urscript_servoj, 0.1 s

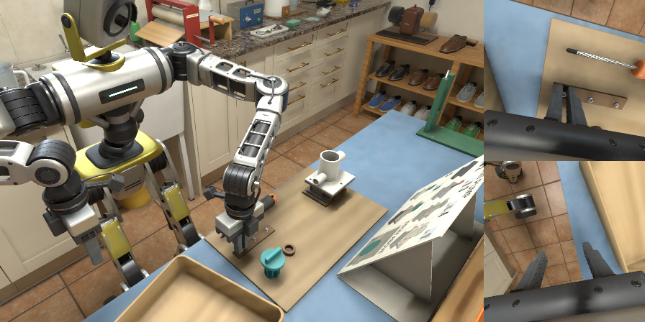R joints 124 61 -122 125 -77 79 -31, 352 -240 960, 0 0 -100, 100 -1 0, 59. L joints 84 18 -100 82 86 -78 65, 475 51 829, 0 0 -100, 0 100 0, 8. Torso joints 381. Base. Camera 881 -318 1494, -59 55 -60, 69 73 -1
servoj([2.1728, 1.0602, -2.1376, 2.1869, -1.3519, 1.3851, -0.5373]) # right
rq_move(117) # right
servoj([1.4626, 0.3171, -1.7401, 1.4252, 1.5000, -1.3564, 1.1277]) # left
rq_move(237) # left
set_torso([0.381])
set_base([0.000, 0.000, 0.0000])

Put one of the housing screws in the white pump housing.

servoj([1.4674, 0.3187, -1.7368, 1.4290, 1.5032, -1.3616, 1.1288]) # left
rq_move(255) # left
set_base([0.000, 0.000, 0.0002])
